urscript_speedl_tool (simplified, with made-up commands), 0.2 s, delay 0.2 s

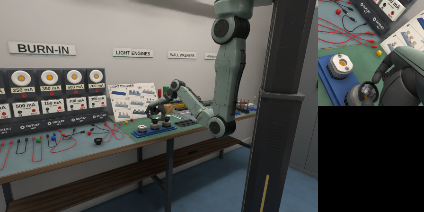R -19 359 1072, -5 100 2, -89 -6 46, 21, tips 23 28 129, 23 83 131, 8 54 76, -13 51 68. Base. Camera 1233, 0 24 97, 100 -2 0

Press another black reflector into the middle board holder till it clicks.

speedl(in_tool([0.001, 0.000, 0.014, 0.00, 0.00, 0.00]), a=5)
rq_move(241)
set_thumb([0.000, 0.000, 0.000])
set_index([0.000, 0.000, 0.000])
set_middle([0.000, 0.000, 0.000])
set_ring([0.000, 0.000, 0.000])
set_base([0.000, 0.000, 0.00])
